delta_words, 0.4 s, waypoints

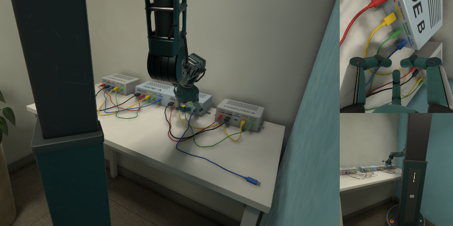R 130 388 875, 41 82 39, 91 -41 -9, 22, tips 0 -20 137, 16 9 137, -16 9 136. Base. Camera 454, 2 43 90, 100 -5 0

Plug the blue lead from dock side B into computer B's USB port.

R right 40 up 9 near 105 tipnear 1 cw 23 tipleft 4 close 1t500501500i499499500m500500500 B500500500
